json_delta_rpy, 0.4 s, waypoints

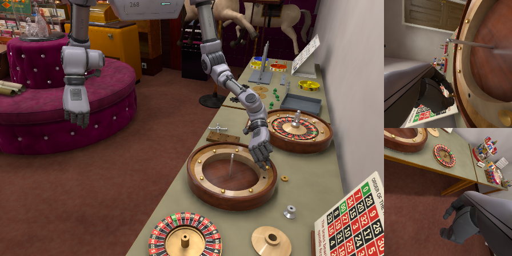R 242 -332 230, -32 -21 -93, 94 4 -33, 10, tips 15 29 124, 22 64 126, 5 44 74, -11 40 66, -27 38 59. L 584 249 101, 71 17 -68, -42 88 -22, 0, tips 14 -36 124, 21 -58 125, 5 -45 63, -12 -43 55, -28 -40 51. Base. Camera 1124 -299 686, -78 36 -51, 41 91 2

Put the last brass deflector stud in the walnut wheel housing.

{"right": {"position": {"x": 0.0, "y": 0.4, "z": -0.2}, "rotation": {"roll": 0.1, "pitch": 0.0, "yaw": 0.0}}, "left": {"position": {"x": 3.1, "y": -1.5, "z": -23.3}, "rotation": {"roll": 0.1, "pitch": -1.4, "yaw": 0.5}, "thumb": {"thumb_x": 4.0, "thumb_y": -9.0, "thumb_z": -2.5}, "index": {"index_x": -1.0, "index_y": 10.0, "index_z": -3.5}, "middle": {"middle_x": 0.0, "middle_y": 0.0, "middle_z": -0.1}, "ring": {"ring_x": 0.2, "ring_y": 0.8, "ring_z": 0.8}, "little": {"little_x": 0.3, "little_y": 0.4, "little_z": 0.1}}}
